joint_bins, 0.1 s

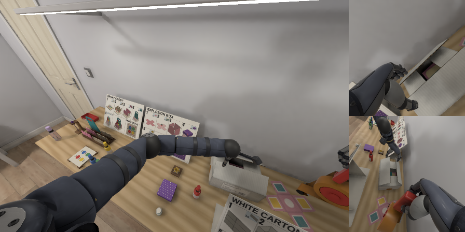R joints 84 79 -74 73 114 -85 -54, 486 -512 1184, -14 -3 -99, 63 77 -11, 16, tips 13 30 124, 19 61 125, 4 61 126, -12 50 120, -27 55 109. L joints 65 -3 -86 75 31 -72 68, 548 -154 993, -1 0 -100, -96 26 1, 79, tips 15 0 124, 21 -94 125, 4 -94 125, -12 -95 122, -27 -96 107. Torso joints 845. Base. Camera 134 22 1568, 75 21 -63, 27 -96 0

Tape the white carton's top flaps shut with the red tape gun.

128 119 128 119 129 119 117 3 128 128 128 128 128 128 128 128 128 128 128 128 128 128 128 126 127 127 124 127 131 127 208 128 128 128 128 128 128 128 128 128 128 128 128 128 128 128 128 128 128 128
